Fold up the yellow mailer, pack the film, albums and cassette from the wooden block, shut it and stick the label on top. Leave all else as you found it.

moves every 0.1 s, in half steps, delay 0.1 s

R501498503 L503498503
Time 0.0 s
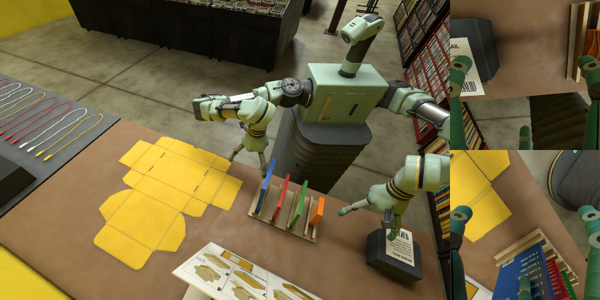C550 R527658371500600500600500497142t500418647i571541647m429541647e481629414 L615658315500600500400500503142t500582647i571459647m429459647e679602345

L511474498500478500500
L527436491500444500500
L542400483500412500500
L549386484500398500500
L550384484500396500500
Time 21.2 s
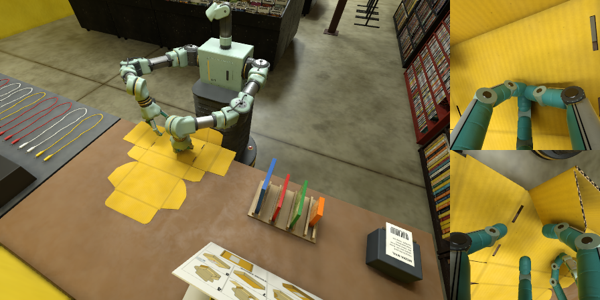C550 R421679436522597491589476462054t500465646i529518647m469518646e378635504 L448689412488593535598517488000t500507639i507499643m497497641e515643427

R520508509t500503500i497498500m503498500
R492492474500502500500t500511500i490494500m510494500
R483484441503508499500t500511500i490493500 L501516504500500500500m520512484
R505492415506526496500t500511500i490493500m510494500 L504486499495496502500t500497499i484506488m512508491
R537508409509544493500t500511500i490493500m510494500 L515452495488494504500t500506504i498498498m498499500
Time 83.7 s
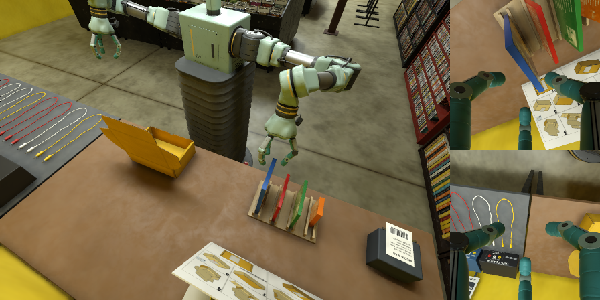C550 R362608486480597484564500423062t500461646i534520647m467520647e357574561 L537629349487594469592500460061t500538647i533481647m467481647e600590411

hold
hold
hold
hold
hold
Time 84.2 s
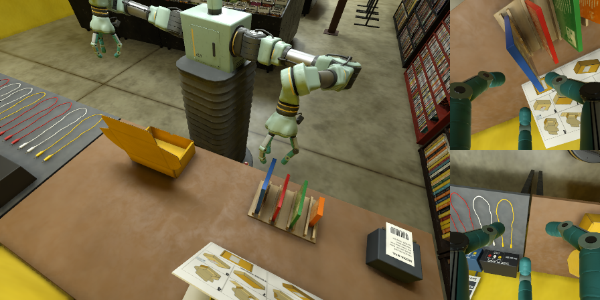C550 R362607487480597483564500423062t500461646i534520647m467520647e357574560 L538628350486594469592500460061t500538647i533481647m467481647e600590410

hold
hold
hold
hold
L498504499t500498500i499501500m501500500
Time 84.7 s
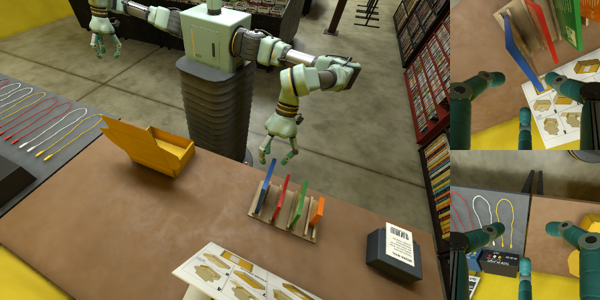C550 R362607487480596483564500423062t500461646i534520647m467520647e357574561 L538628350486594469592500460061t500538647i533481647m467481647e600590410

L496536492500502500500t500496499i496502499m504502499
L493568485500504500500t500488497i486508496m514508496
L492586480t500496499i496502499m504502499
L492576480t500489497i487507496m513507496
L497548486t500504501i505497502m495497502
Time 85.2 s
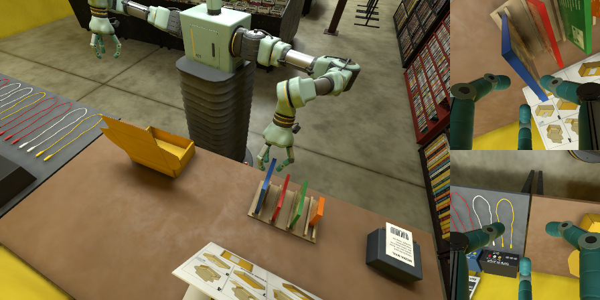C550 R362607487480597483564500423062t500461646i534520647m467520647e357574560 L537638347486594469591500459042t500530645i525486645m475486645e599591410

L501522492t500499502i500500502m500500502
L503504497t500494502i495503503m504503503
Lt500490501m508505501
Lt500488500i490506500m510506500
Lt500490500i492505500m509505500
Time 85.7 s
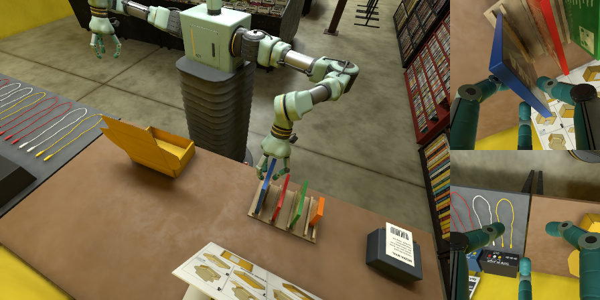C550 R362607487480597483564500423062t500461646i534520647m467520647e357574560 L536645345486594469591500458032t500524647i521488647m479488647e599592409

Lt500492497i489506495m510506495
Lt500483491i477513486m522513486
Lt500474482i468520473m531519474
L501492503t500472481i474519476
L501466503t500470481i479519480m522519481
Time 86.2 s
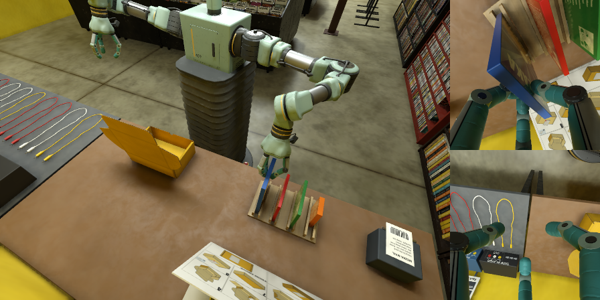C550 R362607487480597483564500423062t500461646i534520647m467520647e357574560 L536645345486594469591500459008t500517646i505492643m494492642e599592409

L495438507i480520480m521519481
L467426526501500504500m520520481
L435430551504500508500t500472482i480521480m520521481
L406444572505500510500
L392452582506500513500i481522481m519521482
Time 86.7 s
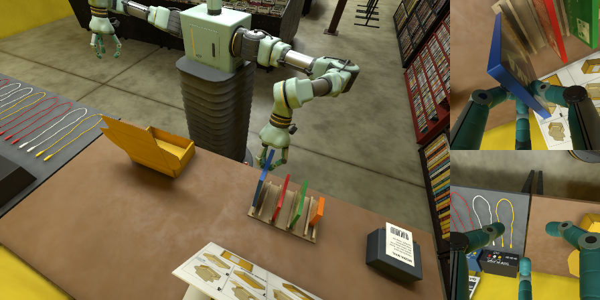C550 R362607487480597483564500423062t500461646i534520647m467520647e357574560 L532634348484594469591502459007t500516645i505493642m494493642e597590408

L386458586508500513500
L383458587507500515500e448480456
L385460588507500515500t500471481i482522481m518521482e439474452
L385460588507500515500
L384464586508500513500t500470480i483522481m517522482
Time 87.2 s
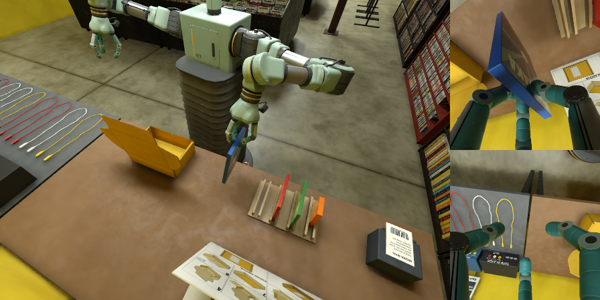C550 R362607487480597483564500423062t500461646i534520647m467520647e357574560 L506625367475593474590513459007t500517646i505493643m494493643e588587399

L379468582507502515500
R501498503 L373478573505502515500i484522482m516522483
L369484567507500515500
L366492560507500515500
L363498555507500515500i485523483m514522484e368496459
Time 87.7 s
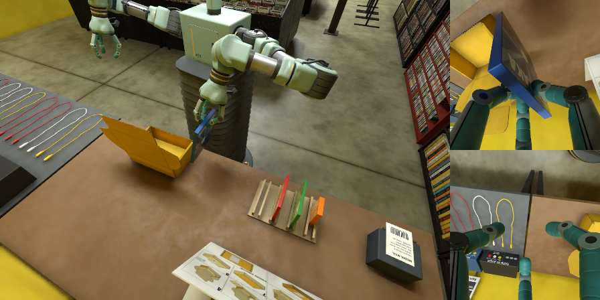C550 R362607487480597483564500423062t500461646i534520647m467520647e357574561 L479619384465591478588524460007t500517646i505493643m494493643e567583387

L363504550505500515500
L363506550505500515500
L361506549507500515500t500469479i486523483m513523484
L361504548507500515500i487523484m513523485
L361504548507500515500
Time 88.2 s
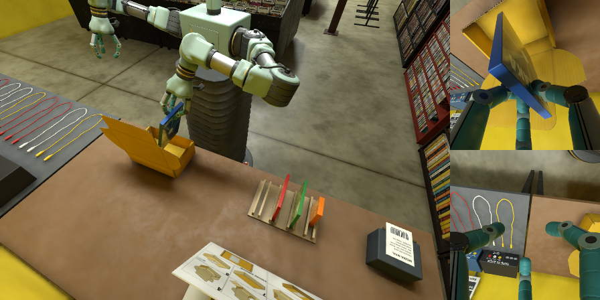C550 R362607487480597483564500423062t500461646i534520647m467520647e357574561 L448620395456588482585535462007t500517646i505494643m494494643e537583379

L371504545505500515500i488524484m512523485
L412504532
L458500517502500507500i488524485m511523486
hold
L506496500t500468478i489524485m510524486
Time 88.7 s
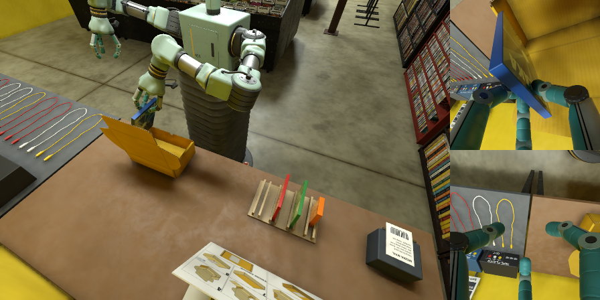C550 R362608487480597483564500423062t500461646i534520647m467520647e357574561 L423622403449585486583543464007t500518646i506494643m494494643e514587380

hold
Li490524486m509524487
hold
hold
L504498499
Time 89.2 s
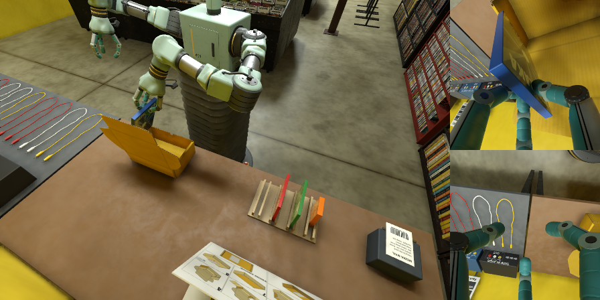C550 R362607487480597483564500423062t500461646i534520647m467520647e357574561 L423621403448584486582544464007t500518646i505495643m494495643e514588380

hold
hold
hold
hold
hold
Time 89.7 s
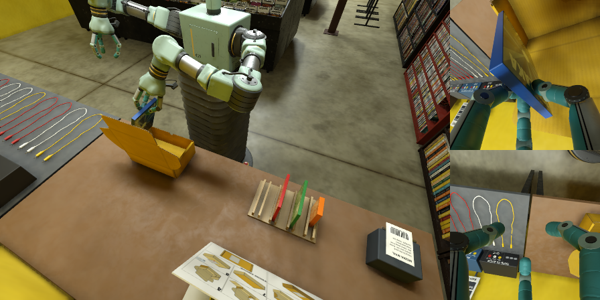C550 R362607487480597483564500423062t500461646i534520647m467520647e357574561 L423622403448584486582544464007t500518646i505495643m494495643e515588380

L507536498504500508500e519534494
L514576497505500515500t500467477
L519610494510500520500
L519612494509500522500e564636506
L517608495509500522500e559646519
L514602497508500520500e552644532
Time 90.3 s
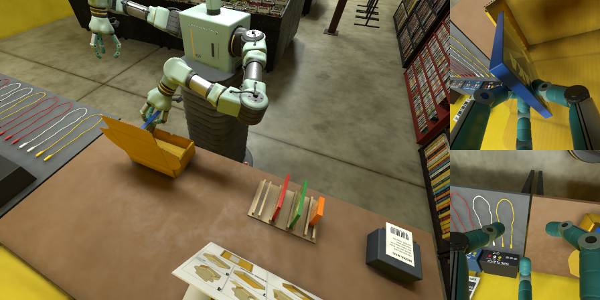C550 R362607487480597483564500423062t500461646i534520647m467520647e357574561 L425637402440579489577554466007t500518646i506495643m494495643e523604380

L506584500506500513500e536612530
L499562502t500473484i490516490m509516490e517570523
L495534502503504499500t500490495i497505497m503505497
L495516502507508492500t500501500i501500500m499500500
L506522496511512483500t500502500i502499500m498499500
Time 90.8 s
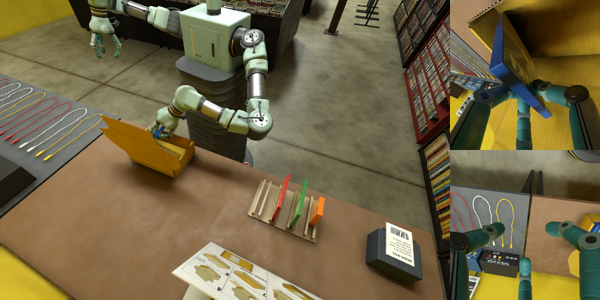C550 R362607487480597483564500423062t500461646i534520647m467520647e357574561 L425655402434574493572561468007t500518646i506494643m494494643e530625385

L519544490513516471500t500500499i501500500m499500500
L526564486513518464500t500500499i501500500m499500500
L524572485514518462500t500503500i504499500m497499500
L517576489515514465500t500513500i519492502m484492502
L512578491514512467500t500505500i517494503m487494503
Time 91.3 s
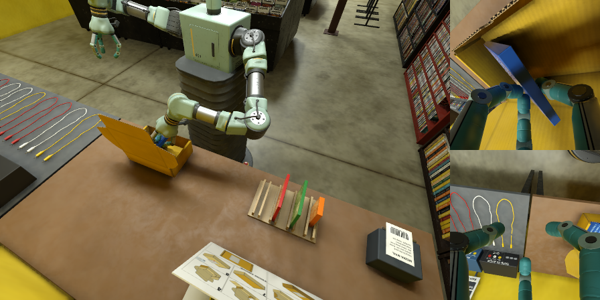C550 R362607487480597483564500423062t500461646i534520647m467520647e357574561 L429665400450586507580549464014t500524647i507492643m491493643e527623384

L510572495508508473500t500511499i526490503m478490503
L510562497501504479500i520493501m488495502
L509550499495502483500t500512498i525491499m480492501
L507538498495500485500m484495501
L504522499494500487500t500513497i512494500m476491500
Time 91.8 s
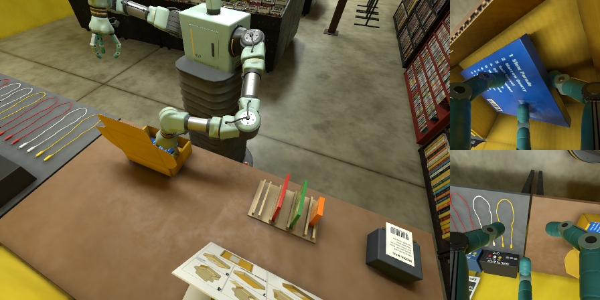C550 R362607487480597483564500423062t500461646i534520647m467520647e357574561 L431680399468594514585535462062t500544647i536480646m473482645e520624385

L499508502495498490500t500511497i502497501m477492499
L497500503494498487500t500517497i504495501m473489497
L490494505493500485500t500513499i501497501m488494499
L484494509488500474500t500515500i509494501m495495501
L479496511484500467500t500511502i515491500m495495502
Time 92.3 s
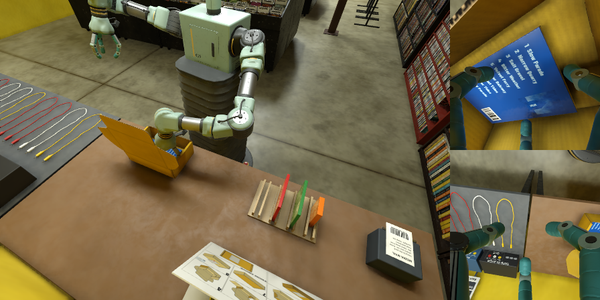C550 R362607487480597483564500423062t500461646i534520647m467520647e357574561 L430684399478597510589524460108t500565644i547473646m442469644e514622386

L481506510483500464500t500514503i521488500m489492502
L489514507487500472500t500508503i518490500m488492501
L499514504492500482500
Lt500501500
hold
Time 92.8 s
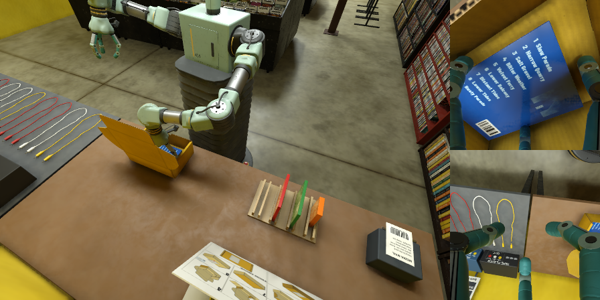C550 R362608487480597483564500423062t500461646i534520647m467520647e357574561 L427685401499600500591501459142t500582647i571459647m429459646e497616389

L504504499
hold
hold
hold
L511502498m499501500
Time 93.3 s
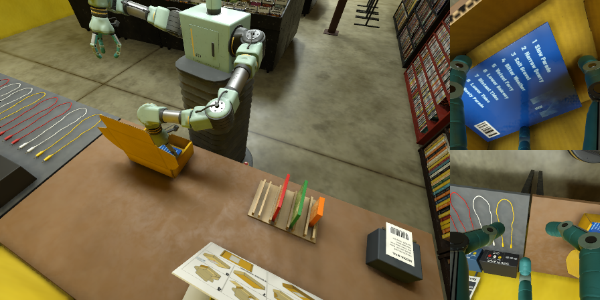C550 R362607487480597483564500423062t500461646i534520647m467520647e357574561 L427685400500600499591500459142t500582647i572459647m429458647e496616389

L519502494
L525502490
L527502491
L521502495m501503501
L514498497t500495500i496502499m505506501
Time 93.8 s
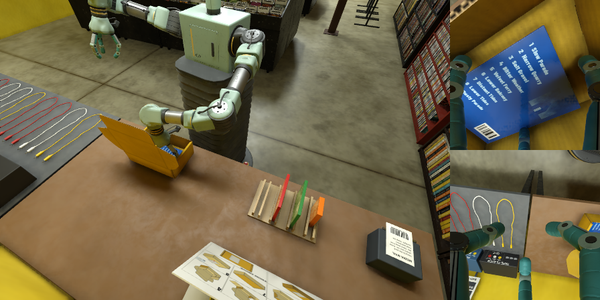C550 R362607487480597483564500423062t500461646i534520647m467520647e357574561 L430686399500600499591500459142t500582646i572459647m427456646e499616388

L511474498i495503499m506505501
L513440498t500491500i492504499m510507501
L515382512t500489500i490505500m512507501
L523344519500506500500t500490500i489506500m511506500
L559366500498534495500t500493500i490506500m510506500
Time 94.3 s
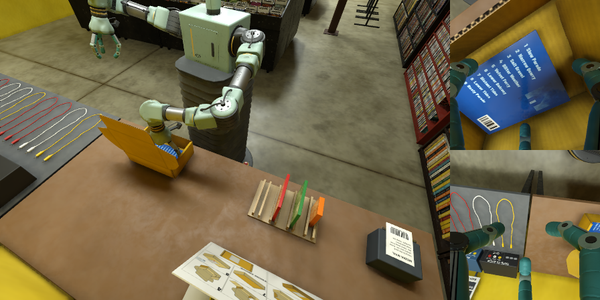C550 R362607487480597483564500423062t500461646i534520647m467520647e357574561 L433677399500600500591500459130t500573647i563464647m437464647e501611386

L603418469496566488500t500495500i490506500m510505500
L633464444495592483500t500495500i490506500m510506500
L641478434495600483500t500494500i490506500m510506500
L641480434493602483500t500493500i490506500m510506500
L640478436493602483500t500492500i490506500m510506500
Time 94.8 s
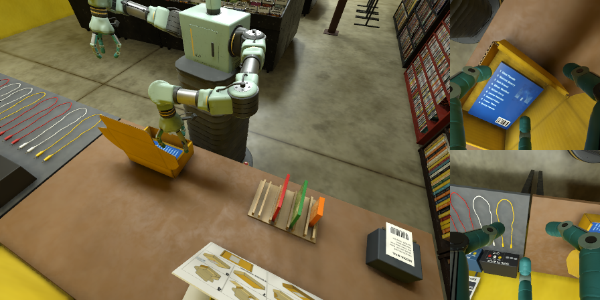C550 R362607487480597483564500423062t500461646i534520647m467520647e357574561 L453658392506600495562492422099t500562647i548472647m452472647e518592380

L638478437492602482500t500491500i490506500m510506500
L640478436492602482500t500491500i491505500m509505500e629446513
L640480436492602482500t500491500i496502500m505502500e632452522
L641480434493602483500t500491500i497502500m504502500
L641480434493600483500t500492500i499500500m501500500
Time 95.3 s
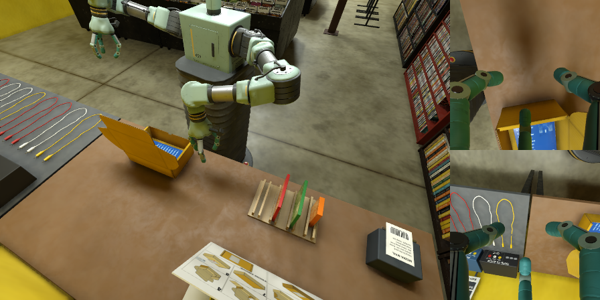C550 R362608487480597483564500423062t500461646i534520647m467520647e357574561 L483654378510598482488483402071t500550647i535480647m465480647e546580381

L641480434492600482500t500493498i488507497m512507497
L640480438492600482500t500497500i499501500m501501500
L635478438492600482500t500494499i494504499m506504499
L630480441493596485500t500498501i505497501m495497501
L626480441493592485500
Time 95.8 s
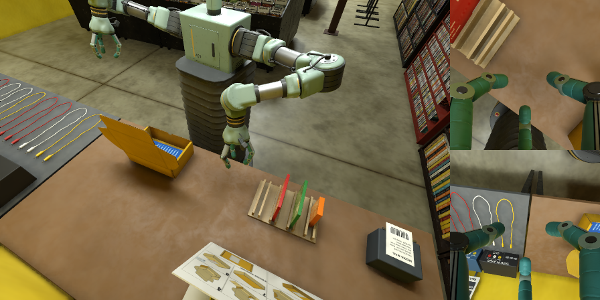C550 R362607487480597483564500423062t500461646i534520647m467520647e357574561 L514650363504596471422484439057t500540646i530483646m470483646e579579394

L622482444493588485500
L618482445493586485500
L613484447493584485500
L613482447492584487500
L615482448492582487500
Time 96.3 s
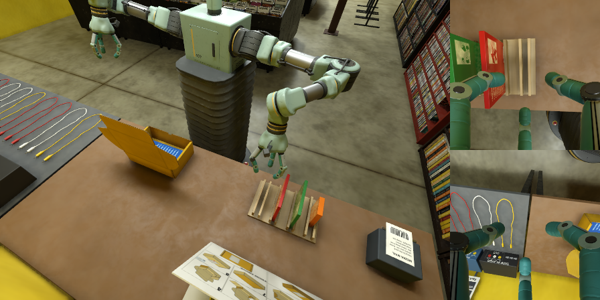C550 R362607487480597483564500423062t500461646i534520647m467520647e357574561 L540647350492594468400492501061t500539647i533481646m467481646e601592411

Re499500496 L589484460493564489500e520510526
L551490478496538492500
hold
hold
hold
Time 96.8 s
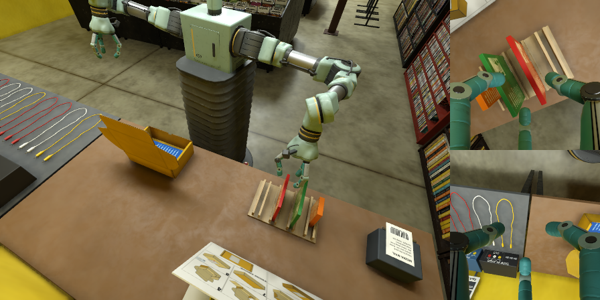C550 R363607487480597483564500423062t500461646i534520647m467520647e357574560 L556645342485594469409499542061t500539647i533481646m467481646e605595417

hold
hold
hold
L501498504
hold
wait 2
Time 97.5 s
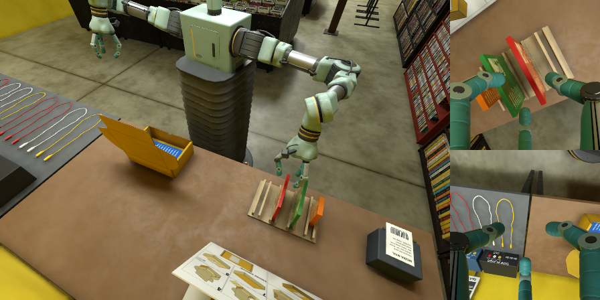C550 R362607487480597483564500423062t500461646i534520647m467520647e357574560 L556645342486594469409500542061t500539647i533481646m467481646e605595417

L498534489500498500500t500495500i496502500m504502500
L496570477t500492498i491506498m509506498
L494590470t500497500i498501500m502501500
L492578474t500492498i491505498m509505498
L493550485t500501501i502499501m498499501
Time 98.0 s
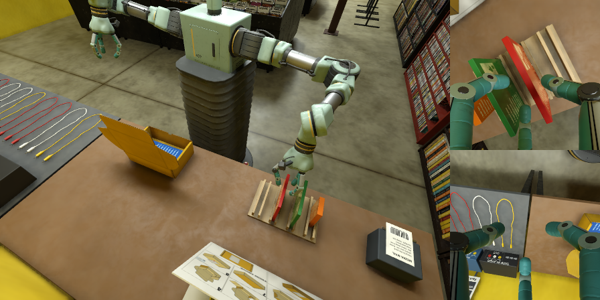C550 R362607487480597483564500423062t500461646i534520647m467520647e357574560 L555656338486594470409500541049t500533646i528484646m472484646e603594415

L492522497t500497501i498501501m502501501
Lt500492501i493504501m507504501
Lt500489501i491505501m509505501
Lt500487500i490506500m510506500
L499498502t500488500i490506500m511506500
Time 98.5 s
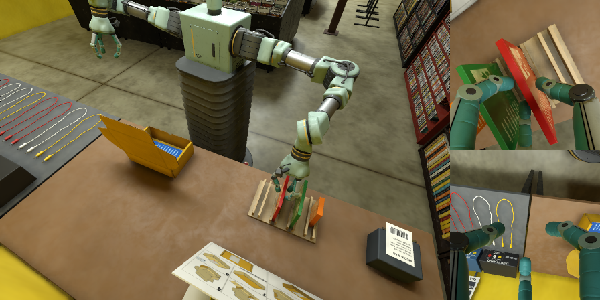C550 R362607487480597483564500423062t500461646i534520647m467520647e357574560 L554661337486594469409500541031t500523647i521488647m479488647e602594412

Lt500495498i495503498m506503498
Lt500486493i483510491m517510491
Lt500499500i496503500m500501500
Lt500488495i489507494m511508494
Lt500477487i482514486m519514486
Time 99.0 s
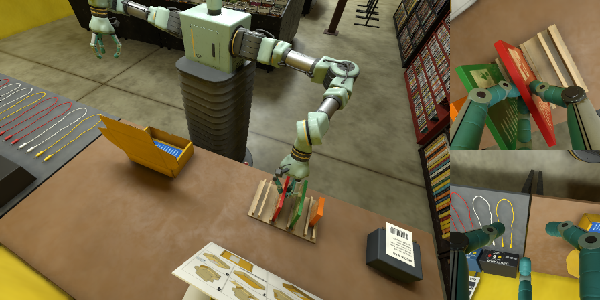C550 R362607487480597483564500423062t500461646i534520647m467520647e357574560 L554661337486594469409500541010t500516647i509493645m490492645e602594412

L501492503t500470480i474518476m527519476
L501468503t500473483i481517483m520517482
L494440504t500476485i483516485m517517485
L465426519497500497500t500477486i485517486m516517486
L429430536496500492500i486517487m515517487
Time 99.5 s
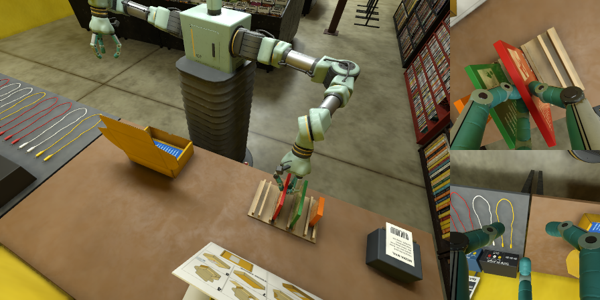C550 R362607487480597483564500423062t500461646i534520647m467520647e357574560 L553655337486594469409500541005t500514646i506493643m495493643e602594413

L395442554495500490500t500477487i486517488m514517488
L379452563494500487500i487517488m513517488
L372460566494500487500t500478487i488516488m512517488e442456443
L372462566494500487500t500478487i489516489m511516489e425446432
L372460566496500488500t500479488i491515491m509515491e411434429
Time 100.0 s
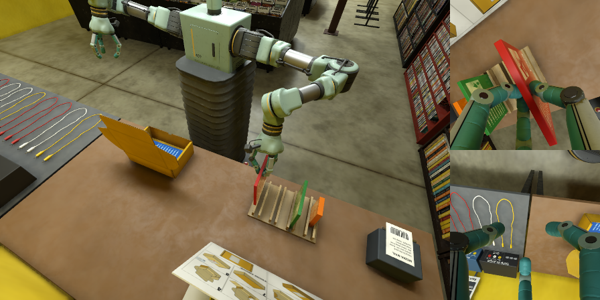C550 R362607487480597484564500423062t500461646i534520647m467520647e357574560 L530644349494594465409509541005t500514646i506494643m495494643e596589406

L371462568496500488500i492515492m508515491
L373464569496500488500i493515492m507515492
L371462568494500487500i494514493m506515493
L370468566494502487500t500480489m505515493
L369476567494502487500i495514493
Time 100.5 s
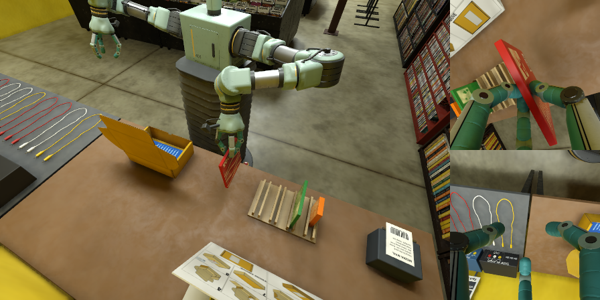C550 R362607487480597483564500423062t500461646i534520647m467520647e357574560 L502636363503592461411520540005t500515646i506494643m494494644e573575391

L369484567495502490500i496514494m504515494
L369492567495500490500t500482491i487510490m513510490
L369496567495500490500i487509490
L368502569494500487500
L368502569494500487500t500483491i488510491m512510491
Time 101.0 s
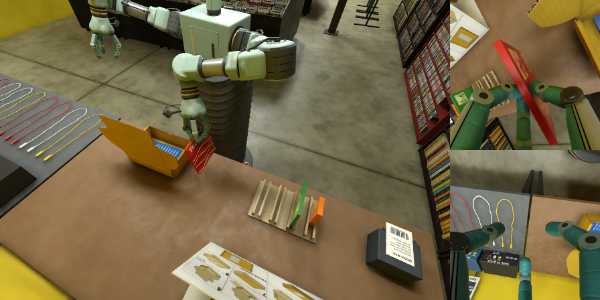C550 R362607487480597483564500423062t500461646i534520647m467520647e357574560 L473634377511590457413530540005t500514647i506494643m495494643e536565383

L369504567496500488500i489510491m511510491
L372504566495500490500
L372504566495502490500t500484492i490509492
L371504568493502489500m510509492
L379502564493502489500
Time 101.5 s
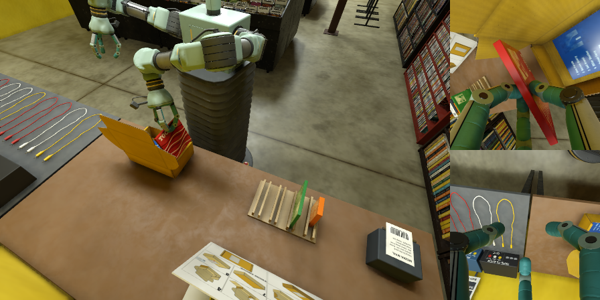C550 R362607487480597483564500423062t500461646i534520647m467520647e357574561 L443636391520586454417540538005t500514647i506494643m495494643e497562391

L417500547
L462498522
L497498503500500500500
L507498498
hold
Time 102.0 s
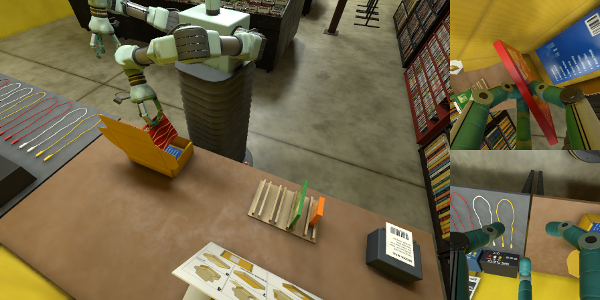C550 R362607487480597483564500423062t500461646i534520647m467520647e357574560 L429636399524584452419544537005t500515647i506494643m494494643e478563402

L501504503
L494542506495500490500e463538514
L488588510490500480500e432572530
L487622512487498472500
L487624512486498474500
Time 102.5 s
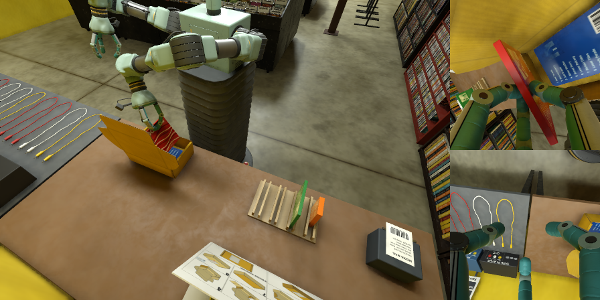C550 R362607487480597483564500423062t500461646i534520647m467520647e357574561 L428646399530581449422551536005t500515647i506494643m494494643e473568403

L495604507490498481500
L501580504493500489500
L491560507
L476552515499502497500
L465550519
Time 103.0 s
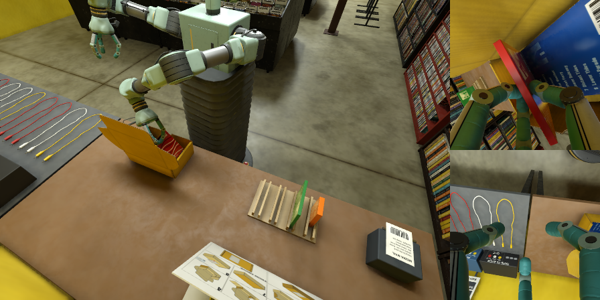C550 R362607487480597483564500423062t500461646i534520647m467520647e357574560 L426666401540573445428562532005t500515647i506494643m495493643e461585412

L468550518
L476548513501500503500
L485542507502500505500t500486493i492506495m506507495
L498534499514494509500t500494497i497502498m502502499
L508526495527488514500t500499499i500499500m498500501
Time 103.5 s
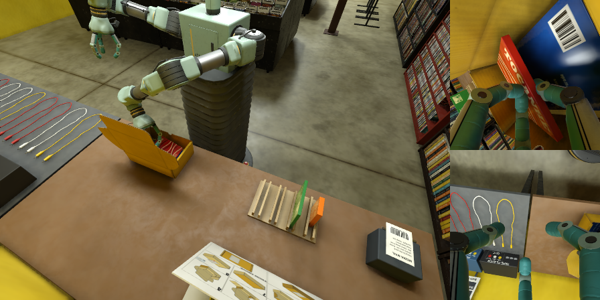C550 R362607487480597483564500423062t500461646i534520647m467520647e357574560 L420677404540573445429563532008t500518648i508494643m497492641e455596419

L512516491539484523500t500500499i501500500m496500501
L507508492544484531500i499501500m497501501
L501502496542488537500t500497498i500501500m496501501e572520420
L498494499536492536500t500502498i506499501m491499502
L500478500527496531500t500509496i519494502m479492503
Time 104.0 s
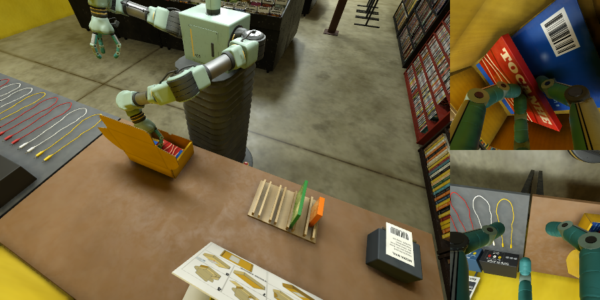C550 R362607487480597483564500423062t500461646i534520647m467520647e357574560 L420680403529591471416539538019t500526650i509490644m495489642e465599407

L504452501517498523500t500499497i511498502m485498504
L508408513510498514500t500506499i513494502m486496503
L522376523504500508500m492499501
L561390501500500506500t500511501i511493501m489495501
L607434469498500506500t500509500i508495500
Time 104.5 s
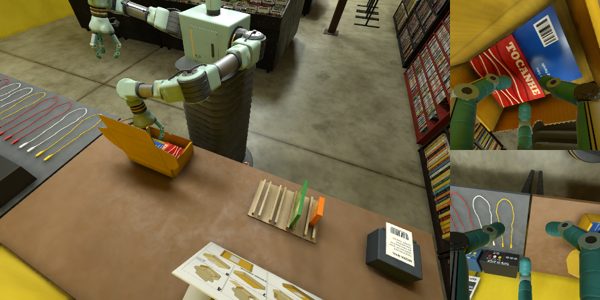C550 R362607487480597483564500423062t500461646i534520647m467520647e357574560 L421665406516597481411522540044t500531647i526485646m475485646e476592397

L639472440498500506500e637478426
L649482431497500508500m497498500e650490433
L649482431497500508500
L645482434495500507500
L645482435495500507500
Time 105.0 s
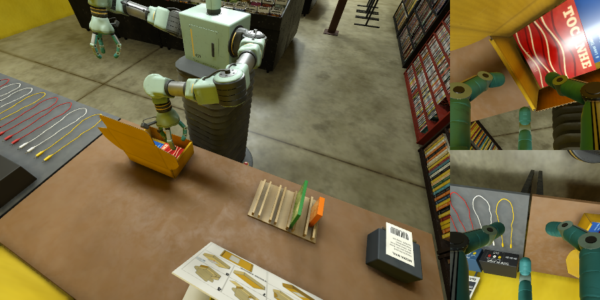C550 R362607487480597483564500423062t500461646i534520647m467520647e357574560 L450658393510597479410518540061t500539647i533481646m467481647e505585383

L644482437495500507500
L645482435497500508500
L647484434497502508500
L648484432497502508500
L647482434497502508500
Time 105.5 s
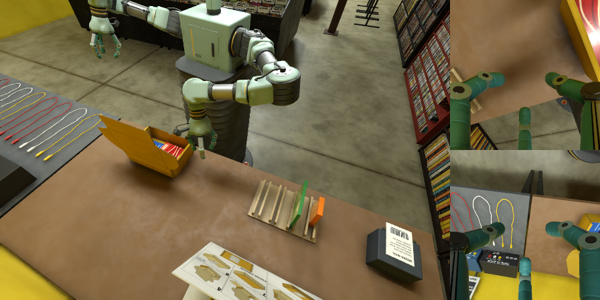C550 R362607487480597483564500423062t500461646i534520647m467520647e357574561 L481654378504597476409513540061t500539647i533481646m467481647e543582380

L645482434495500507500
L643482435495500507500
L645482435495500507500
L643482435497500508500
L645482434497500508500
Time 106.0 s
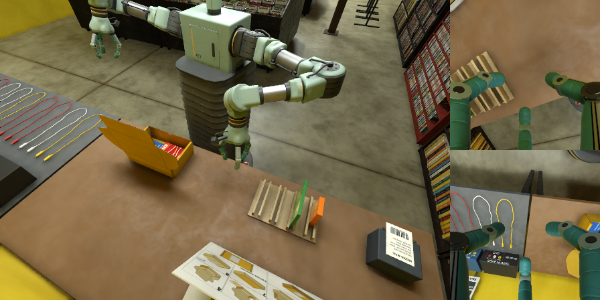C550 R362607487480597483564500423062t500461646i534520647m467520647e357574561 L513651364498596474409509540061t500539647i533481646m467481647e579585393

L643482435495500507500
L645482435495500507500
L643482435495500507500
L645482435495502509500
L643482435495502507500
